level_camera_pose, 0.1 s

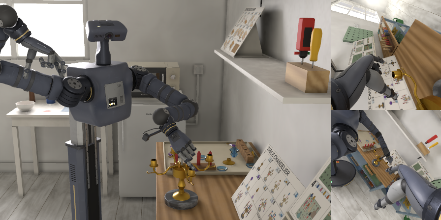R -416 222 1268, 0 100 0, 91 0 42, 96, tips 15 -12 123, 24 106 124, 6 107 125, -10 40 66, -21 39 60. L 105 590 1377, 59 81 5, -14 4 99, 72, tips 15 13 123, 15 -106 123, 6 -43 74, -10 -41 66, -21 -39 60. Base. Camera 829, 0 26 97, 100 -1 0
R396556567500600500591500542096t500500500i500500500m500500500r500500500l500500500 L526648594559581505486504599072t500500500i500500500m500500500r500500500l500500500 B500500500

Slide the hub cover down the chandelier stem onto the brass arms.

Rl501500500 L526646594559581505486504599072i500500501
